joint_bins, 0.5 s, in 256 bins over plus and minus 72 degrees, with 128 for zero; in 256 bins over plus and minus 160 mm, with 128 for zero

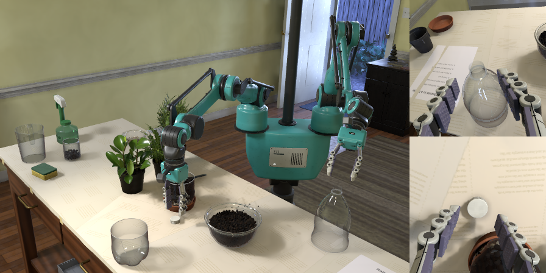R joints 21 70 99 0 89 -165, 745 -464 59, 0 0 -100, -59 -80 0, 52. L joints -2 29 128 32 38 143, 767 65 226, 77 -34 -53, -40 -92 0, 56. Torso joints 239. Camera 1992 -286 833, -92 -6 -38, -7 100 1

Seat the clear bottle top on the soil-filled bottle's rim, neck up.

128 132 134 128 128 128 60 126 139 128 126 127 131 124 128
